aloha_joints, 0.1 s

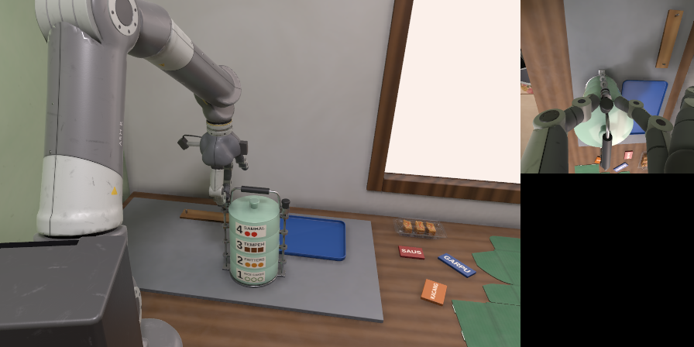R joints 1 20 -23 105 -5 60 -29, 578 -179 253, 9 -2 -100, 96 -26 9, 23, tips 0 -25 176, 30 121 161, 0 22 177, -30 123 159. Torso joints 737. Base. Camera -344 -183 777, 89 -9 -45, -9 -100 1
[0.009, 0.349, -0.401, 1.829, -0.092, 1.050, -0.514, 0.15, 0.000, -0.025, 0.176, 0.030, 0.121, 0.161, 0.000, 0.022, 0.177, -0.030, 0.123, 0.159, 0.737, 0.000, 0.000, 0.000]

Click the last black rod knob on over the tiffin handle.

[0.009, 0.349, -0.401, 1.829, -0.092, 1.050, -0.514, 0.18, 0.000, -0.026, 0.176, 0.030, 0.125, 0.157, 0.000, 0.024, 0.178, -0.030, 0.124, 0.158, 0.737, 0.000, 0.000, 0.000]
